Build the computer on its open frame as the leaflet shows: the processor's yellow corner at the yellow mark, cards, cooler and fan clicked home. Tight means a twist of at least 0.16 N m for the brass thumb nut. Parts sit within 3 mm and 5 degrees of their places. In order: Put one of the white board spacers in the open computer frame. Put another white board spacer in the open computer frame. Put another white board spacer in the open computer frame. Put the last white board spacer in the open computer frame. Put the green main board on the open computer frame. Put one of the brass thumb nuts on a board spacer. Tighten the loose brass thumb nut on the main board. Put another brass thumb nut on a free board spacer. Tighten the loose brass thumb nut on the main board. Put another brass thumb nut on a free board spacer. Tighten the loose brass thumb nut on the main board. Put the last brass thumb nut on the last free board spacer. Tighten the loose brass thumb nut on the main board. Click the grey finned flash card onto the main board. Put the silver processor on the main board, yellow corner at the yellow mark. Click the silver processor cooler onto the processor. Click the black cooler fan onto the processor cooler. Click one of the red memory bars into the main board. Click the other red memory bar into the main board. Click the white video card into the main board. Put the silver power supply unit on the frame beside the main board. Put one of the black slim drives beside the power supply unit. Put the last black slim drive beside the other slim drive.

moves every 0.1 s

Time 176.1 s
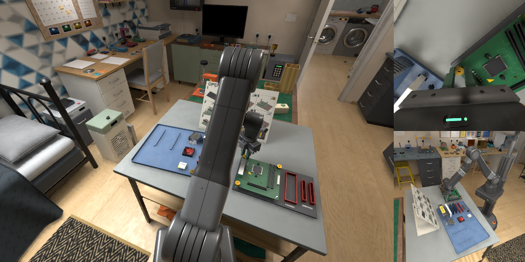C541 R562677402500600500553500415021e527544359

R499499499500558500500
R499499499500558500500
R499499499500559500500
R499499499500559500500
R499499499500558500500
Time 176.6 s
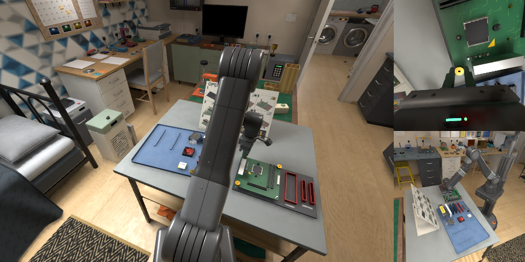C541 R562677402500600500439500421021e527544359

R499499499500558500500
R499499499500559500500
R499499499500559500500
R499499499500558500500
R499499499500558500500
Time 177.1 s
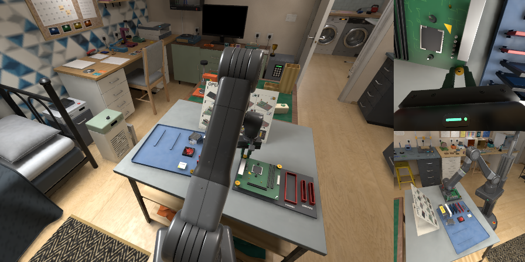C541 R562677402500600500402500518021e527544359

R499499499500559500500
R499499499501559500500
R499499499501558500500
R499499499500558500500
R499499499500559500500
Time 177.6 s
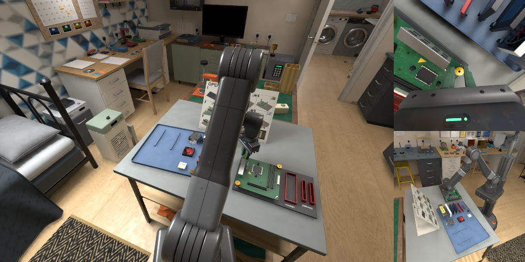C541 R562677402500600500462500593021e527544359

R499499499500559500500
R499499499500558500500
R499499499500558500500
R499499499500559500500
R499499499500559500500
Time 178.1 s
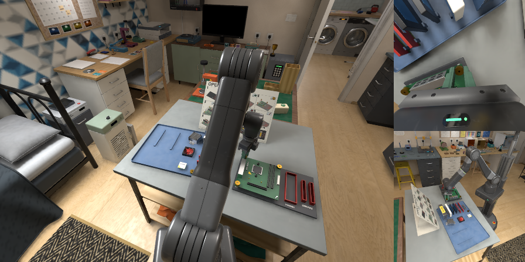C541 R562677402500600500574500567021e527544359

R499499499500558500500
R499499499500558500500
R499499499500555500500
R499499499500534500500
R499499499500512500500
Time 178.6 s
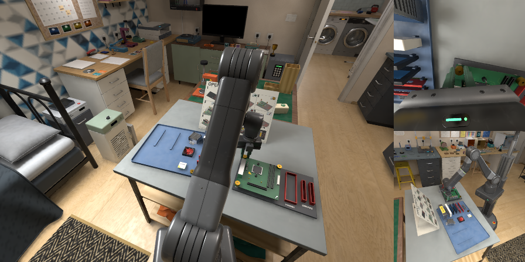C541 R562677402500600500599500490021e527544359

hold
hold
R499499499500500500510
R499499499500500500508
hold
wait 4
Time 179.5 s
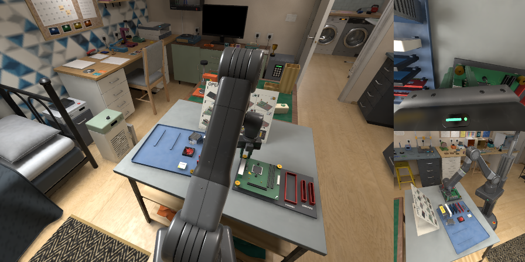C541 R562677402500600500599500488029e527544359

hold
R500499499500496500500
R500499499500475500500
R499499500500453500500
R499499500500444500500
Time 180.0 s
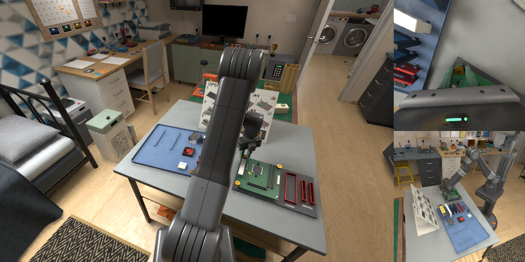C541 R562677402500600500594500535029e527544359

R499499499500442500500
R500499499500441500500
R499499499500441500500
R499499499500442500500
R499499499500442500500
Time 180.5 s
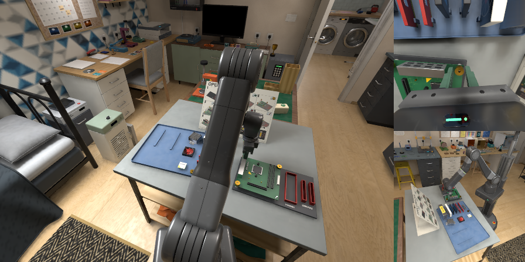C541 R562677402500600500522500598029e527544359

R500499499500442500500
R500499499500441500500
R499499499500441501500
R499499499500442501500
R499499499500442500500
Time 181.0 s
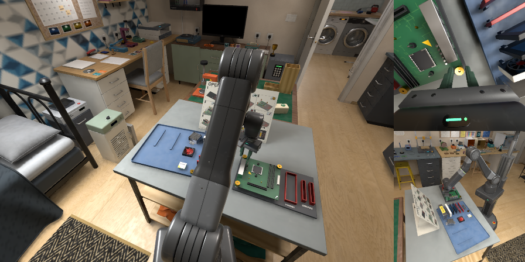C541 R562677402500600500416500554029e527544359

R499499500500441500500
R499499500500441500500
R500499499500442500500
R500499499501442500500
R499499499501442500500
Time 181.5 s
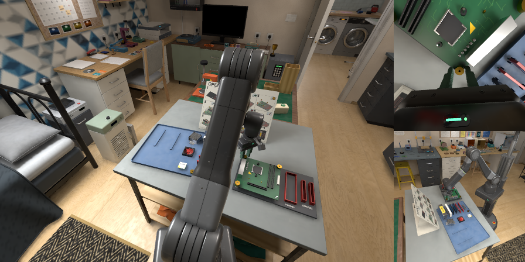C541 R562677402500600500409500459029e527544359

R499499499500441500500
R499499499500441499500
R499500499500442500500
R499499499500442500500
R500499499500441500500
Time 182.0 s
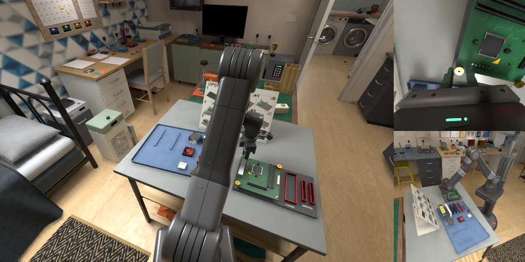C541 R562677402500600500507500400029e527544359

R499499499501441500500
R499499500501442500500
R500499499500446500500
R500499499500466500500
R499499499500488500500
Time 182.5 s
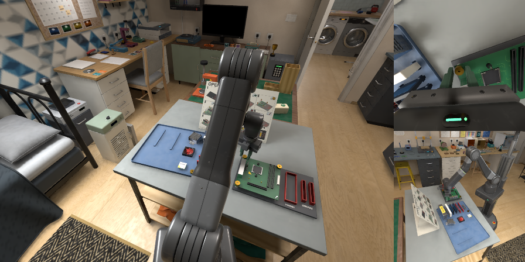C541 R562677402500600500580500440029e527544359

hold
hold
R500500499500500500472
hold
R499499500
hold
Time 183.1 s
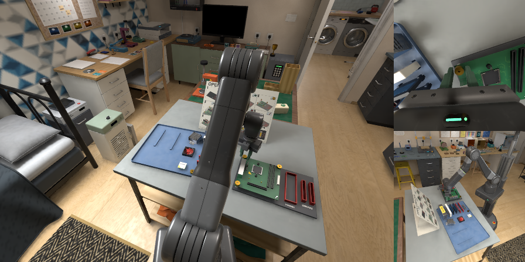C541 R562677402500600500580500440022e527544359

hold
hold
R499499499500504500500
R499499499500525500500
R499499499500547499500
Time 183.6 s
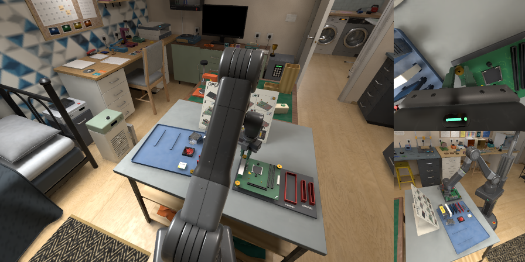C541 R562677402500600500576500435022e527544359

R499499499500557499500
R499499499500558500500
R499499499500558500500
R499499499500559500500
R499499499500559500500
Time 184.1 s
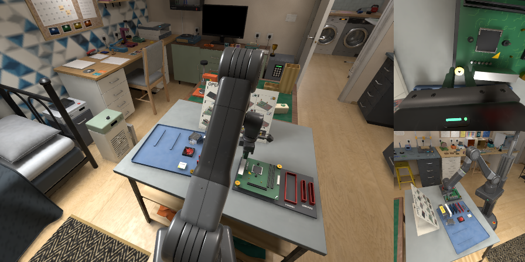C541 R562677402500600500468500405022e527544359

R499499499500558500500
R499499499500558500500
R499499500500559500500
R499499500500559500500
R499499500500558500500
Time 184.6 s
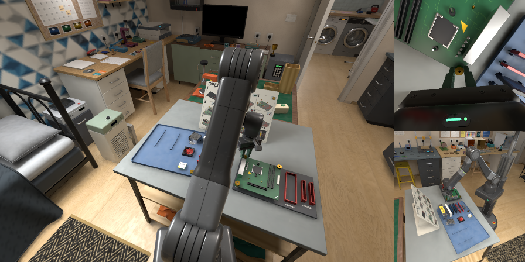C541 R562677402500600500401500486022e527544359

R499499500500558500500
R499499499500559500500
R499499499500559500500
R499499499500558500500
R499499499500558500500
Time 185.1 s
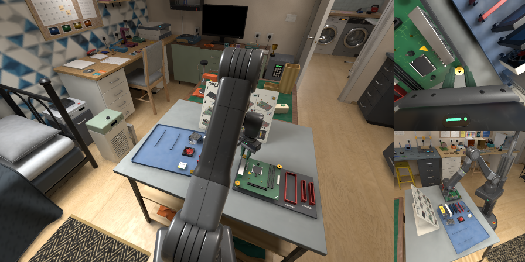C541 R562677402500600500443500582022e527544359

R499499499500559500500
R499499499500559500500
R499499499500558500500
R499499499500558500500
R499499499500559500500
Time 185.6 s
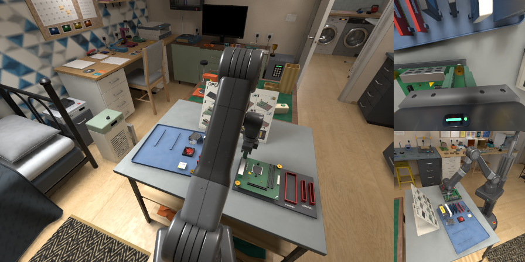C541 R562677402500600500538500593022e527544359

R499499499500559500500
R499499499500559500500
R499499499500558500500
R499499499500554500500
R499499499500534500500
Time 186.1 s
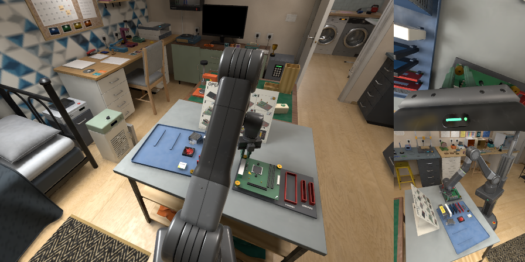C541 R562677402500600500600500499022e527544359

R499499499500512500500
hold
hold
R499499499500500500510
R499499499500500500506
hold
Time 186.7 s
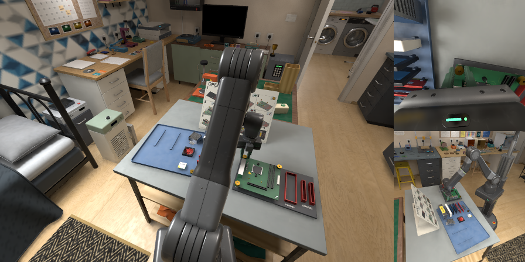C541 R562677402500600500599500488024e527544359

hold
R500499500500496500500
R500499500500477500500
R499499499500456500500
R499499499500447500500
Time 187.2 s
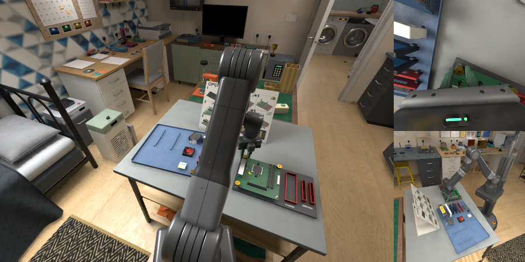C541 R562677402500600500597500522028e527544359

R499499499500445500500
R500499499500444500500
R500499499500444500500
R499499499500445500500
R499499499500445500500
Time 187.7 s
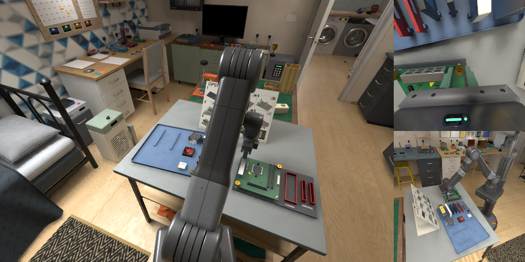C541 R562677402500600500539500592028e527544359

R499499500500445500500
R499499499500445500500
R499499499500445500500
R500499499500445500500
R500499499500445500500
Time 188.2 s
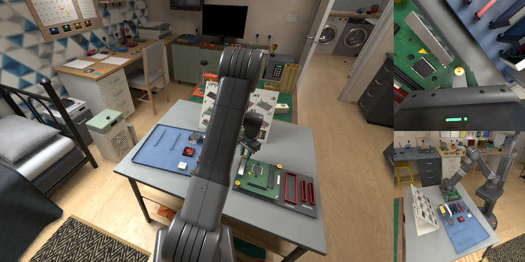C541 R562677402500600500432500574028e527544359

R499500499500445500500
R499499499500444500500
R499499499500444500500
R499499499500445500500
R499499499500445500500
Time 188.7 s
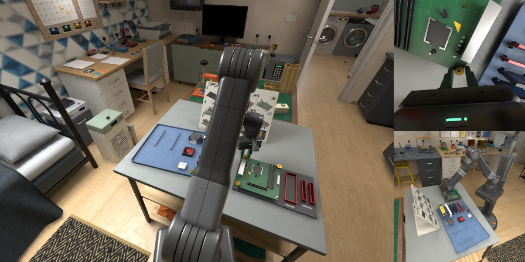C541 R562677402500600500402500478028e527544359

R499499500500445500500
R500499500500449500500
R500499499500468500500
hold
R499499499501498500500
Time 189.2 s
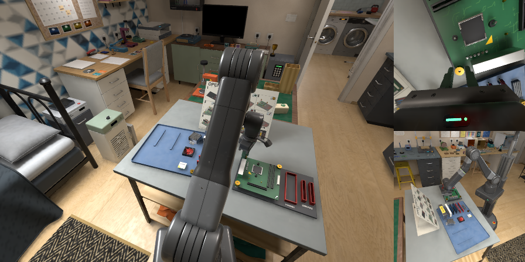C541 R562677402500600500440500420028e527544359

hold
hold
R499499499500500500472
hold
hold
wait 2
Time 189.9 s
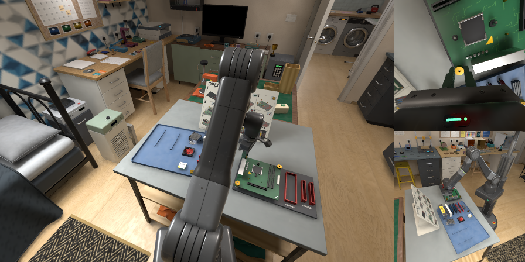C541 R562677402499600500440500420022e527544359

hold
R499500499500504499500
R499500499499524499500
R499500499500545500500
R499500499500554500500
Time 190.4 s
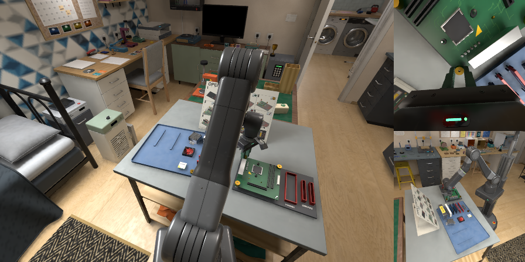C541 R562677402500600500411500454022e527544359

R499500499500555500500
R499500499500555500500
R499500499500556500500
R499500499500556500500
R499500499500555500500
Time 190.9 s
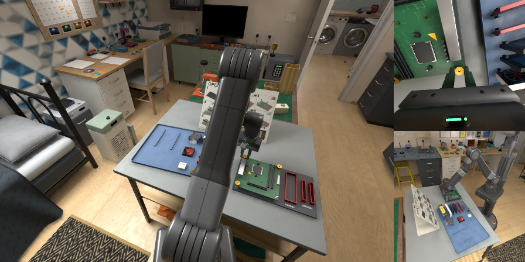C541 R562677402500600500411500545022e527544359

R499500499500555500500
R499500499500554500500
R499500499500549499500
R499500499500542499500
R499500499500536500500
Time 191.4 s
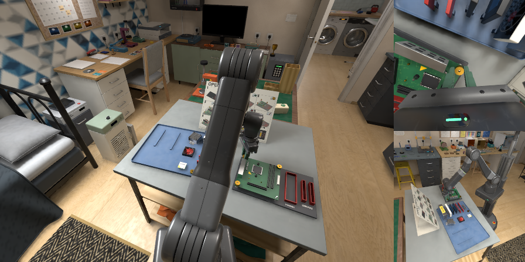C541 R562677402500600500490500600022e527544359

R499500499500532500500
R499500499500528500500
R499500499500524500500
R499500499500521500500
R499500499500517500500
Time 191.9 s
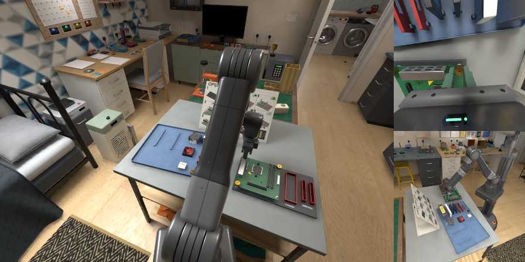C541 R562677402500600500535500594022e527544359

R499499499500510500500
hold
hold
R500499499500501500512
hold
hold
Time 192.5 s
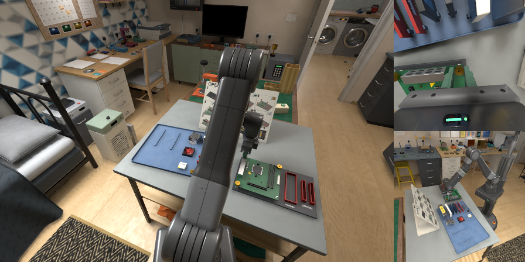C541 R562677402500600499541500591034e527544359

hold
hold
hold
R499490500
R497479499501499500500
R491470497501495500500
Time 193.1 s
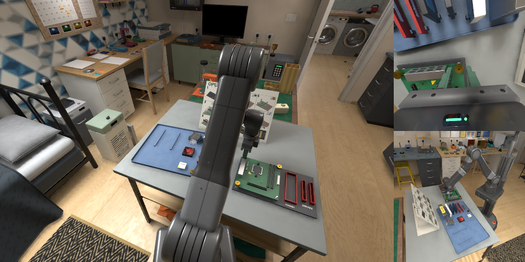C541 R561673402500600500541500591034e526541356

R483467494500489500500
R467473490500478500500
R453482486500469500500
R445492484499464500500
R443499483499463500500
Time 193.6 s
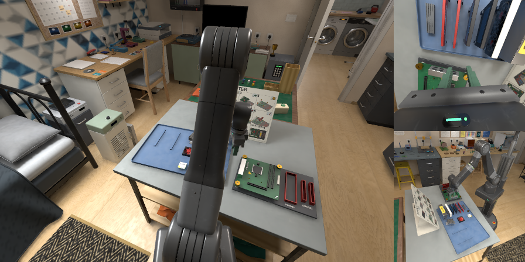C541 R542661397500600500497500600034e513530347

R442502484500462500500
R442502483500462500500
R443502483500462501500
R444503483500462501500
R445507483500464501500
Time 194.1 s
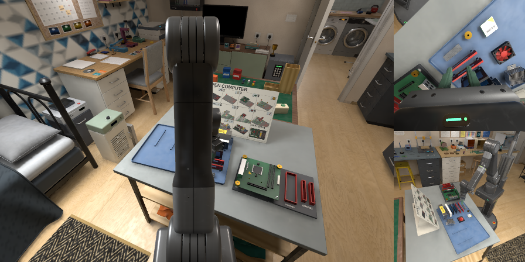C541 R514662389501600500437500577034e496525342

R449514485500467500500
R464523489500475500500
R479530493499485501500
R490529497499494501500
R497522499500498501500
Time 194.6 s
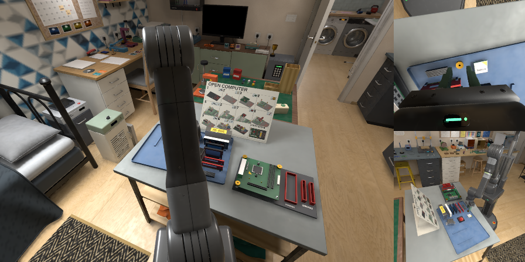C541 R494674383501600499409501541034e484531349

R500511499
R500503499
hold
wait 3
R501500499
hold
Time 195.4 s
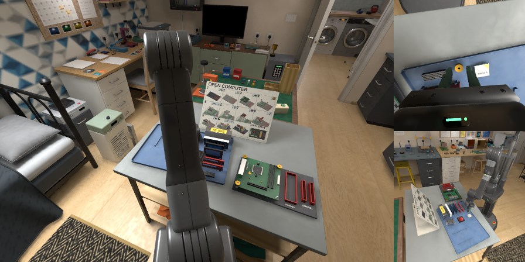C541 R494678383500600500408500540034e484533352

hold
R501499499
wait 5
R500505500500503500500
R501511500500506500500
R501511500
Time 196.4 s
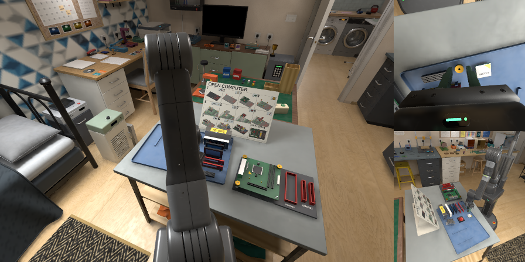C541 R494681383500600499410500544034e484535354

R500507500
R500503499
hold
hold
R500500499501500500466
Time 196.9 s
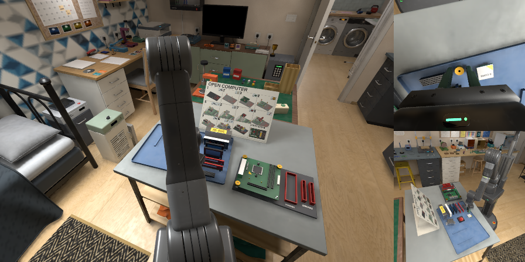C541 R494683383500600500410500545034e483537355

hold
hold
hold
hold
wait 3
R501489499
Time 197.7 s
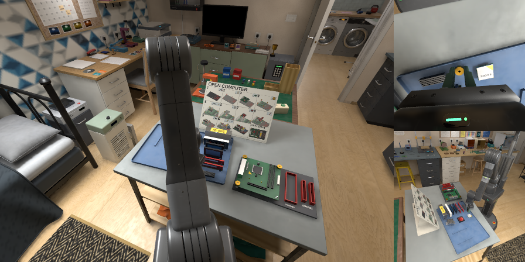C541 R494683383500600500410500545021e483537356

R502478499
R507468497500495500500
R515465493500488500500
R532475486500474500500
R548488481499462500500
